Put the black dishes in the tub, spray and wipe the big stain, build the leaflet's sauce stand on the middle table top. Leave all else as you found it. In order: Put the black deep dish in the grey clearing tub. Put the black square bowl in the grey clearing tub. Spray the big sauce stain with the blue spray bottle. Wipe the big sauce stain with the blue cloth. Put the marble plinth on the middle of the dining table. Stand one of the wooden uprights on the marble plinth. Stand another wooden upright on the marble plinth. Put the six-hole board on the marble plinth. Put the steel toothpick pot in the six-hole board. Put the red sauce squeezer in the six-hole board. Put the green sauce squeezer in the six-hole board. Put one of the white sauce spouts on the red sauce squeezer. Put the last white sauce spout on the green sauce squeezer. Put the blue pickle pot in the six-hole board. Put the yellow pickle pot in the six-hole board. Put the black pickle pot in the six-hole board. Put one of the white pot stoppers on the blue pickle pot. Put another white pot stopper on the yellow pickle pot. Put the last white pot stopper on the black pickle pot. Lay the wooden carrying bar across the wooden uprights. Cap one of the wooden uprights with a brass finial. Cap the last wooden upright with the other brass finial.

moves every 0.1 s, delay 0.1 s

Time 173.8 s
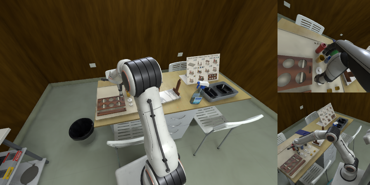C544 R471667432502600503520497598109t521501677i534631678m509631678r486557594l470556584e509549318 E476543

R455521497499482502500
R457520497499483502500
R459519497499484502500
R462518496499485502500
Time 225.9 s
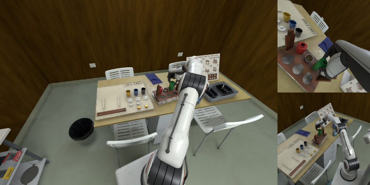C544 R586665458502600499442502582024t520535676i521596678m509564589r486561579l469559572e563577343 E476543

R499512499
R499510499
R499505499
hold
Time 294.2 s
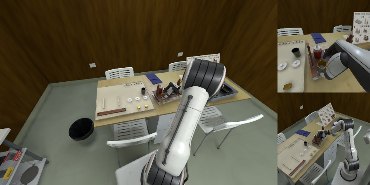C544 R564673430451586516530500595038t521526677i521608678m509562594r486558583l469557575e554550320 E476543

R487451496502490491500m500501506r500499505
R484453496503487489500r500500503l500500502
R482459496504486488500m500500502r500500503l500500503
R479466497504486488500r500500503
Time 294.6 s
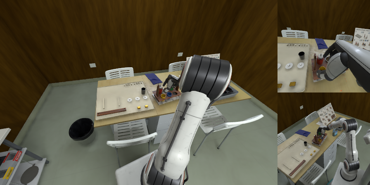C544 R560653429461591514517492598044t521522676i521611678m509562604r486557590l469556581e547542309 E476543

R476475498503486489500
R475482499503486489500l501499501
R474490500504487489500r500500501
R473495501504487489500
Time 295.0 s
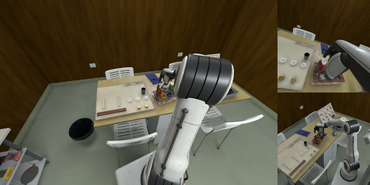C544 R551642428476596512494486599044t521521676i521611678m509562605r486557593l469556584e541539302 E476543

R472502502504487489500
R472508504504487489500
R471513505504487489500
R471517507504487489500
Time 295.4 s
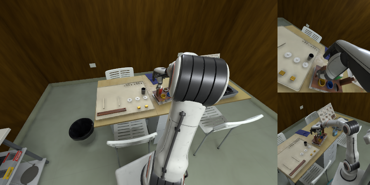C544 R539642429491598515472483594044t521521676i521611678m509562605r486557594l470555585e537538301 E476543

R473521509504487490500
R474524510505487490500
R476526512505487489500
R477526514505487489500
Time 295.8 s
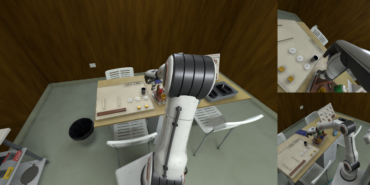C544 R528652433504598520450484585044t521521676i521611678m509562605r486557594l470555585e535540307 E476543

R480526517505487489500
R484525519505487489500
R487524522505487490500
R490521524506487490500
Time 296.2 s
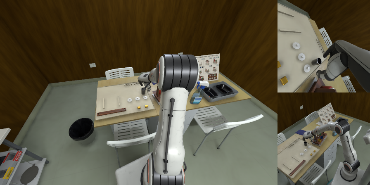C544 R519664441517594529432490572044t521521676i521611678m509562605r486557594l470555585e532545318 E476543

R494518524506488490500
R497514523505489491500
R500509518504492493500
R501505512503494496500
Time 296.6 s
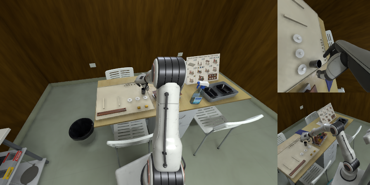C544 R516672452525589539419498558044t521521676i521611678m509562605r486557594l470555585e530552329 E476543

R501500506
hold
hold
R500499499500500500500
